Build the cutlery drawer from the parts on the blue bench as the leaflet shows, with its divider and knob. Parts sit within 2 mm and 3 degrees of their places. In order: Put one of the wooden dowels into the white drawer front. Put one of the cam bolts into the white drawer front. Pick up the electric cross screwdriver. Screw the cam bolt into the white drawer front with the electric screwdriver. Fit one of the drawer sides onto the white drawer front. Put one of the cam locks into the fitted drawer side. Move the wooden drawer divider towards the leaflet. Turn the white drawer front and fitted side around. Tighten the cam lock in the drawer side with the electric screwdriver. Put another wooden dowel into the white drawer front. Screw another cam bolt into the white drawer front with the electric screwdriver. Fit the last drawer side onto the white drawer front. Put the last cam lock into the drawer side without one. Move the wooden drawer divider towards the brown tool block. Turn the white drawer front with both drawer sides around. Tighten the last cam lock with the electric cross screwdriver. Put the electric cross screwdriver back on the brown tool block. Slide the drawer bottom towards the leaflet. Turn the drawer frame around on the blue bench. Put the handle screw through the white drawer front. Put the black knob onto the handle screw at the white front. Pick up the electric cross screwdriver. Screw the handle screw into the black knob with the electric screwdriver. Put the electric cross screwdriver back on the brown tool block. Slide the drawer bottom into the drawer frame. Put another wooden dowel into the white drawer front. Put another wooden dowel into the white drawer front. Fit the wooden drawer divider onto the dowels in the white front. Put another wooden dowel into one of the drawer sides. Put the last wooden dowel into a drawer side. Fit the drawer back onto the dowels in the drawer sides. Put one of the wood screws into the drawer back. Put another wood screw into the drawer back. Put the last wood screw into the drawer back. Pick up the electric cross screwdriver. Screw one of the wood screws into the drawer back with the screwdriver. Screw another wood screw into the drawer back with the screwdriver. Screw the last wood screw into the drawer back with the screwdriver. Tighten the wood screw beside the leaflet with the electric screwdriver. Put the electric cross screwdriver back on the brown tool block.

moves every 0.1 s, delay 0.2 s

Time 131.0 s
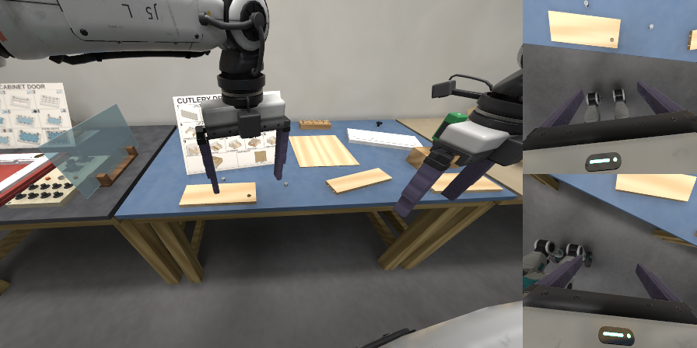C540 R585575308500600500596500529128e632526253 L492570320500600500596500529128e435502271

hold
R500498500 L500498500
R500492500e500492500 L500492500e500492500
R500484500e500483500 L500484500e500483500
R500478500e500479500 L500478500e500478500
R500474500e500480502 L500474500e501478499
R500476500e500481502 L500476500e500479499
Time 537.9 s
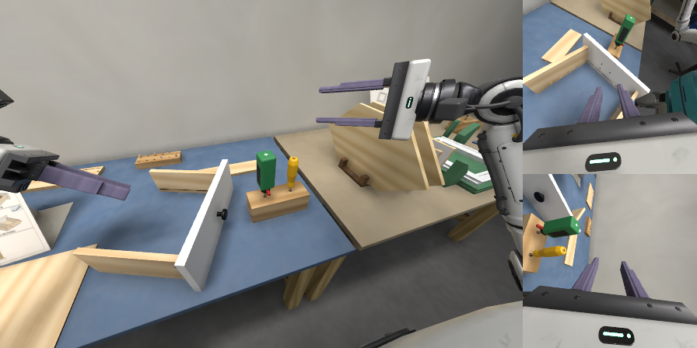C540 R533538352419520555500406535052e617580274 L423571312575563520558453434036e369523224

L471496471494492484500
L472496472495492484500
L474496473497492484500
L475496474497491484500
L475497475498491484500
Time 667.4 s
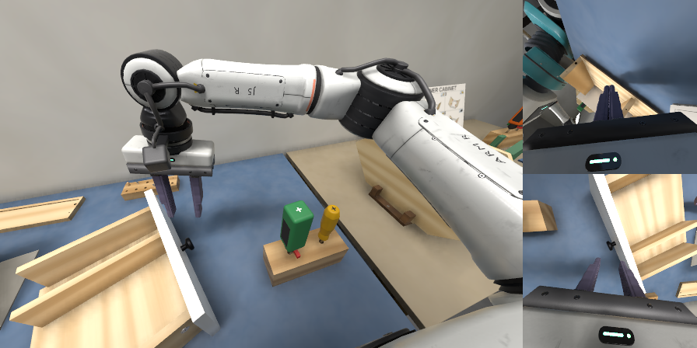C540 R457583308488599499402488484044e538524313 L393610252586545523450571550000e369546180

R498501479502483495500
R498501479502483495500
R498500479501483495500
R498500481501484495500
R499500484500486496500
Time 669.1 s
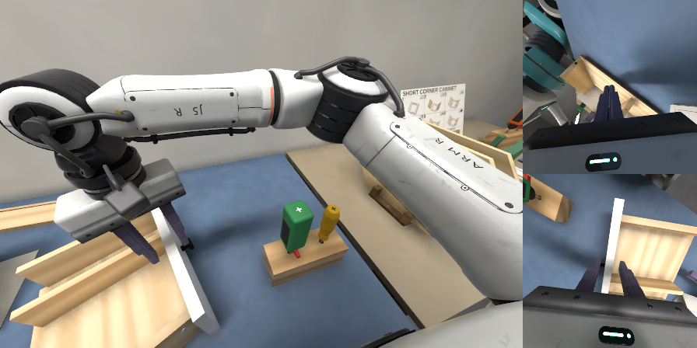C540 R455589292503600502421503439044e526525309 L393610252586545523450571550000e369546180

R501524500
R500517500
R500511500
R500505500
hold
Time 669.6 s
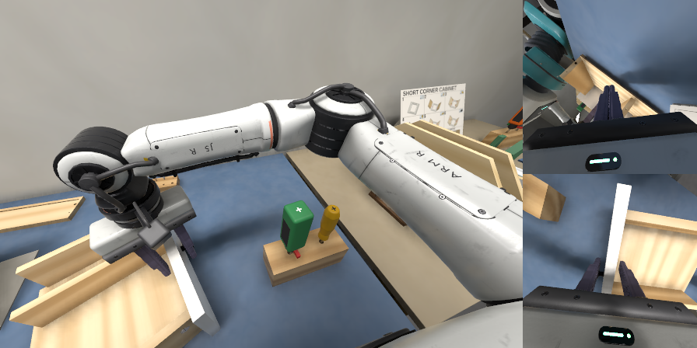C540 R455601292503600502421503439044e526531310 L393610252586545523450571550000e369546180

hold
R500500500500500501460
R500500500500500500460
R500500500500500500460
R500500500500500500464
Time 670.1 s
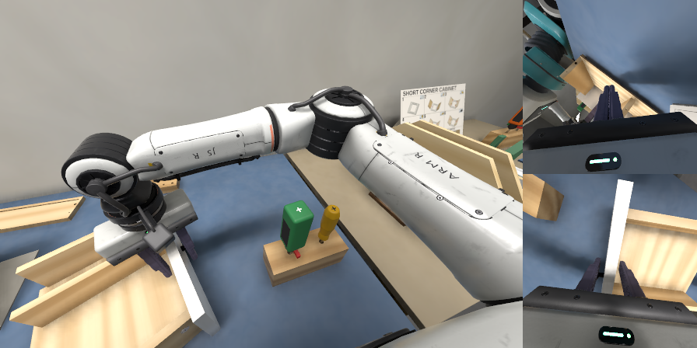C540 R455602292502600502421503439036e526531311 L393610252586545523450571550000e369546180

hold
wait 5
R505498501
R511496503500499500500
R519495505500498500500
R524495506500497500500
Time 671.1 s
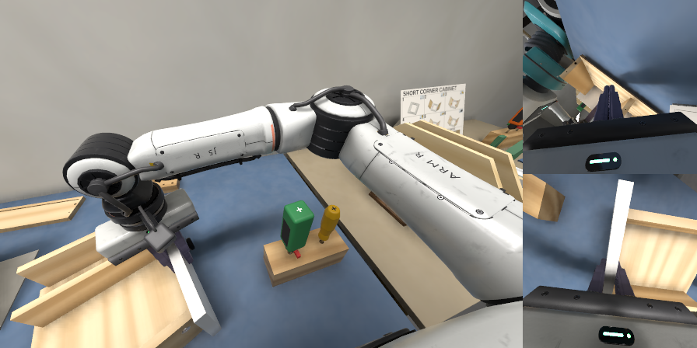C540 R458602292503600502421503439019e528531311 L393611252587545523450571550000e369546180

R525495507500497500500
R525496507500497501500
R525496506500498501500
R523496506500498500500
R515498504
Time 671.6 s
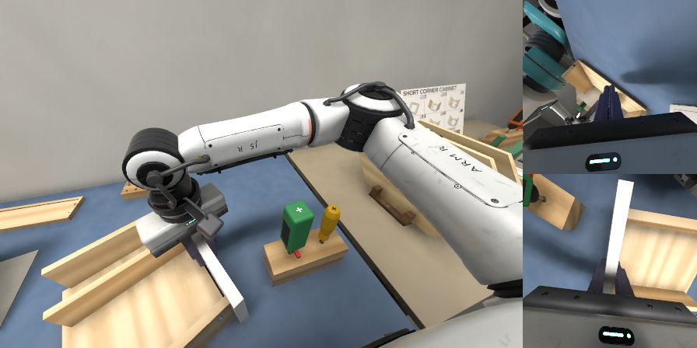C540 R472602295503600502424503435019e542531315 L393610252587545523450571550000e369546179

R508500502500499501500
R503501500 L500500500
R502501501
R501501500
hold
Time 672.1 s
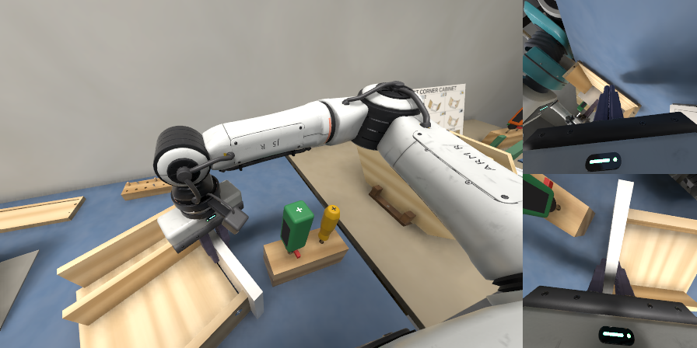C540 R476602297503600502425503433019e546531316 L393610252587545523450571550000e369546180

L501500500501500501500
L505501501504500505500
L510502503507501510500
L513502503509501513500
L514502504509501514500
L514502504509502515500
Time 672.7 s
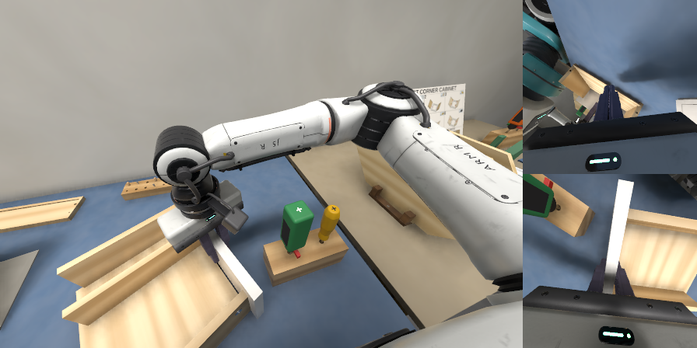C540 R476602297503600502425503433019e546531316 L397611253580553527442559557000e372546173

L514502504509502515500
L514502504509502514500
L514502503508503514500
L513504503508504515500
L511508503507504515500
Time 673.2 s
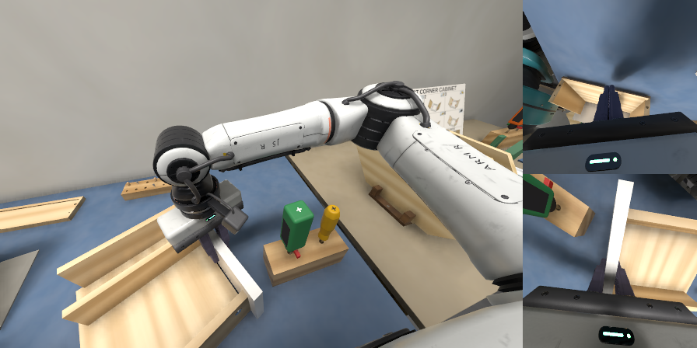C540 R476602297503600502425503433019e546531316 L405613256565568534432530567000e377546162

L508511503507503515500
L507513503506504515500
L509510505505503511500
L511506508503502507500
L511503508501501504500
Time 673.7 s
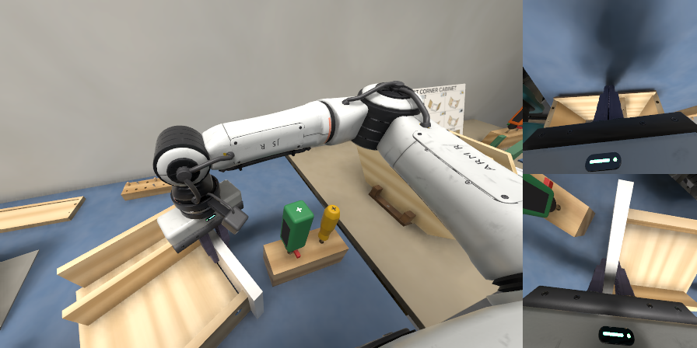C540 R476602297503600502425503433019e546531316 L410618258547579540433503574000e380545159

L509501507
L506500505
L505500504
L505500505
L505500504
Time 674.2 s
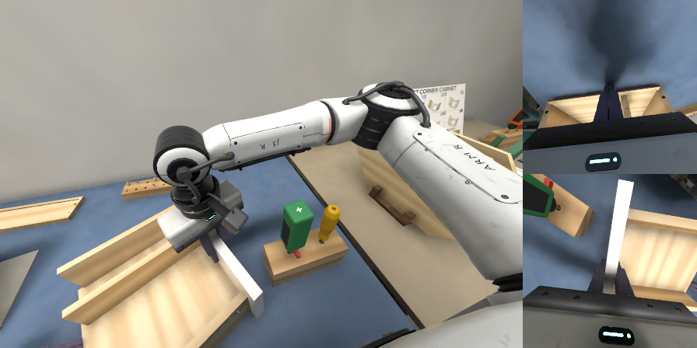C540 R476602297503600502425503433019e546531316 L414619261545580540433500574000e377544162

L503500502
hold
L501500501
hold
R500501500500500500525
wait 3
